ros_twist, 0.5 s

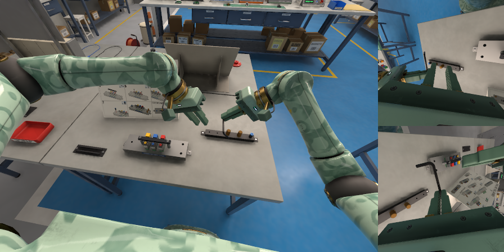R 498 -69 217, 0 70 -71, 0 71 70, 4. L 445 18 240, 0 -55 -83, 29 80 -53, 24. Base. Camera 136 12 601, 61 9 -78, 15 -99 0

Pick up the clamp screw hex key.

right_twist: {linear: {x: 0.000, y: 0.003, z: 0.001}, angular: {x: 0.01, y: 0.00, z: 0.00}}
right_gripper: {position: 0.000}
left_twist: {linear: {x: -0.020, y: -0.083, z: -0.004}, angular: {x: -0.31, y: 0.29, z: 0.36}}
left_gripper: {position: 0.024}
cmd_vel: {linear: {x: 0.000, y: 0.000}, angular: {z: 0.000}}
